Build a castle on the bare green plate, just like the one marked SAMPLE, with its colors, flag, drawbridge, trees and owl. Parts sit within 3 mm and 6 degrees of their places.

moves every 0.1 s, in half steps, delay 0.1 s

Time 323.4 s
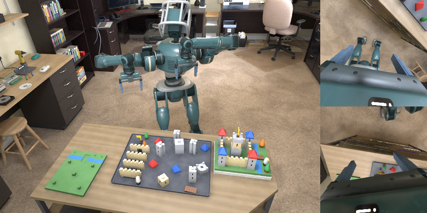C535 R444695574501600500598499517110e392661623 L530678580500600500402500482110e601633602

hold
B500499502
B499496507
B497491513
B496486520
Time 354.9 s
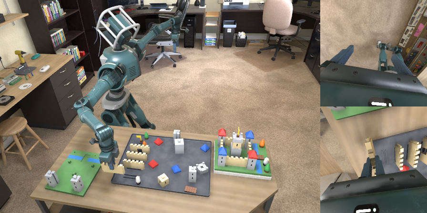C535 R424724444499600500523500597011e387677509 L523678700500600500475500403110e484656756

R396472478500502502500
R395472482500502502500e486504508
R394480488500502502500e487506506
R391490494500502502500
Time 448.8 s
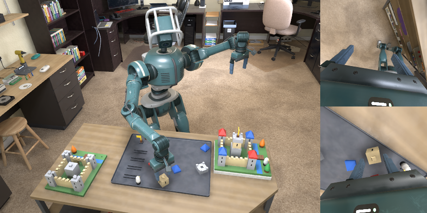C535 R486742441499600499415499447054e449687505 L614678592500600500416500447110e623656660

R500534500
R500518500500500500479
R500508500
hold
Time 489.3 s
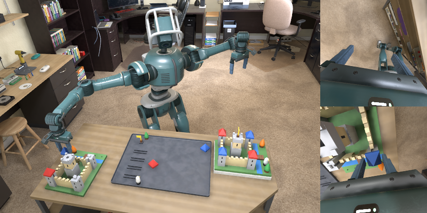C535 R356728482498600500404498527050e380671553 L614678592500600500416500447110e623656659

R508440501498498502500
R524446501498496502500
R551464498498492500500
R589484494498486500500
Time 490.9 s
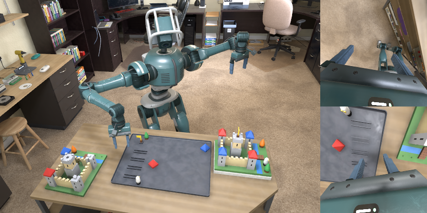C535 R438725481500599486401497484055e386671542 L614678592500600500416500447110e623656659

R634516511494480499500
R636516514494480499500
R635516516494478497500e575504425
R635518516494478497500
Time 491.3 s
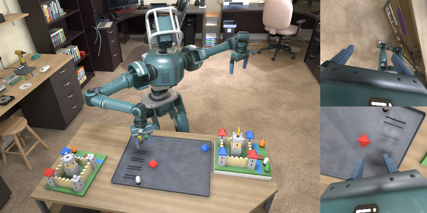C535 R466729484503598482405497470055e398673526 L614678592500600500416500447110e623656659

R634516515493480497500
R635518519494480497500
R634516521494480497500
R634518523494480497500
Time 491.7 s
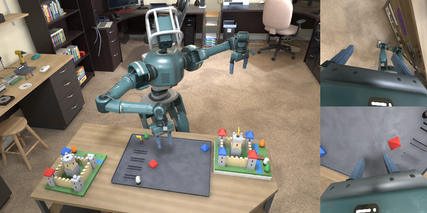C535 R495733487508597479410498456055e417675512 L614678592500600500416500447110e623656659

R634518525495480495500e614508467
R634516525495478495500
R632514525495480495500
R625516528494482497500
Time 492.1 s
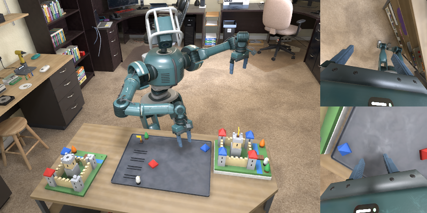C535 R523736492514596477418498443055e442677505 L614678592500600500415500447110e623656659

R605514524494484497500
R574514516496488497500
R543510510498492498500
R518506503
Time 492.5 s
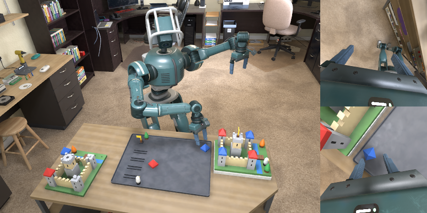C535 R546740497518596476425498434055e462680505 L614678592500600500416500447110e623656659

hold
hold
hold
R500518500500500498494
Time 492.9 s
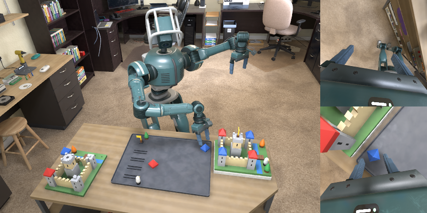C535 R548741498519595476426498433055e464681505 L614678592500600500415500447110e623656659

R502538500
R500548498
R500544498
R500532500
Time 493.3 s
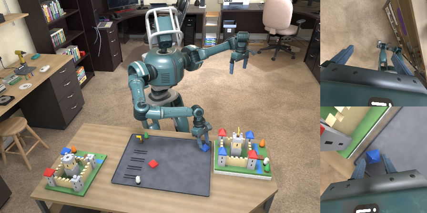C535 R548748498519595477426498433049e464684506 L614678592500600500416500447110e623656659

R500520502500500500480
hold
R500502500
hold
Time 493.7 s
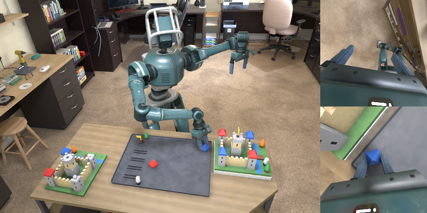C535 R548751498519595476426498433040e464686506 L614678592500600500416500447110e623656659

R500498500
R498478500
R491454496
R464454487500506500500
R433470477500512500500e436478492
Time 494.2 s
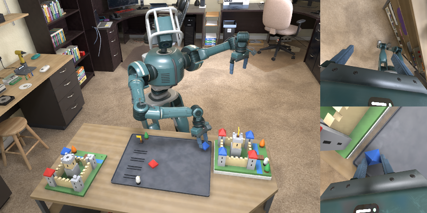C535 R547745497520595476426499433039e463684505 L614678592500600500416500447110e623656659

R403478463500516500500e409480495
R384480456500520500500e396478501
R376484454500522500500
R376484456502522500500
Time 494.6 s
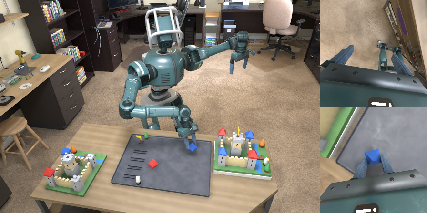C535 R525741490517595474418499443039e445680504 L614678592500600500416500447110e623656659

R374482456502522500500
R376482454500522500500
R376484454500522502500
R376484456500522502500
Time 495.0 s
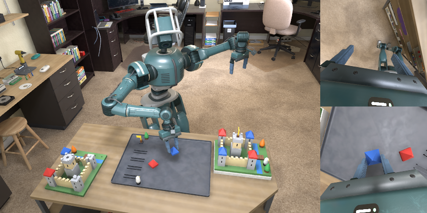C535 R499737480513595471410499457039e422677510 L614678592500600500416500447110e623656659

R376482456500522500500
R376482454500522500500
R376484454502522500500
R376482454500522500500
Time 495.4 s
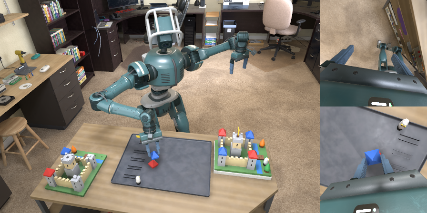C535 R473733471508595470404499472039e405675520 L614678592500600500416500447110e623656659

R376482456500522500500
R376482456500522500500
R376482454500522502500
R376482454500522502500
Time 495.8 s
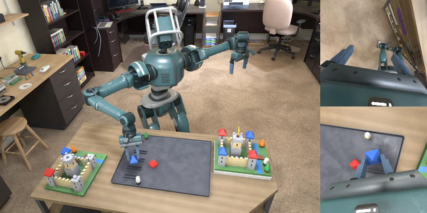C535 R446729461503595469401499487039e394673530 L614678592500600500416500447110e623656659

R376482456500522500500
R376484456500522500500
R376482454500522500500
R376482454500522502500
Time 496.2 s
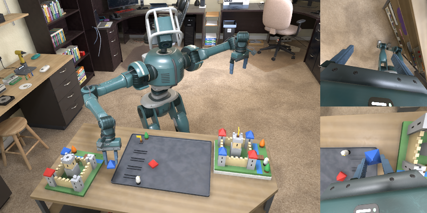C535 R420726452498595470400499503039e390672535 L614678592500600500416500447110e623656659

R376482456498522502500
R378482456498522502500
R388486458500520500500
R403494463500518500500e524498468
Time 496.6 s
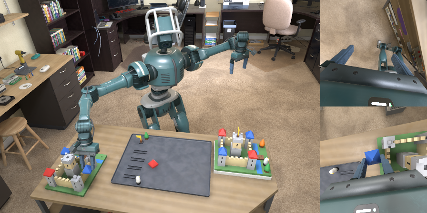C535 R394722443493595470402498519039e391672534 L614678592500600500416500447110e623656659

R432508473498512502500e521496475
R462520485497506504500
R487518493500502502500
hold
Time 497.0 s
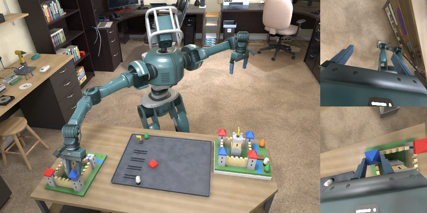C535 R381724438490595471404498527039e395672529 L614678592500600500415500447110e623656659

hold
hold
R500500500
hold
R500502500
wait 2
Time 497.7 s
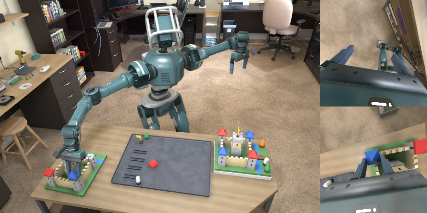C535 R381724438490595471404498527039e395672528 L614678592500600500416500447110e623656659

hold
R502502500
R502506500
R502510502
R502512502
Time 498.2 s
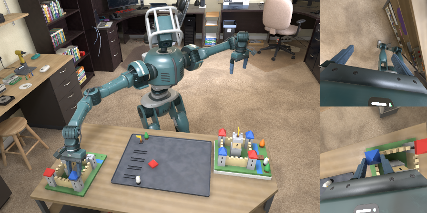C535 R381725438490595471404498527039e395672528 L614678592500600500415500447110e623656659

R500512500
R500512500
R500512500
R500512500
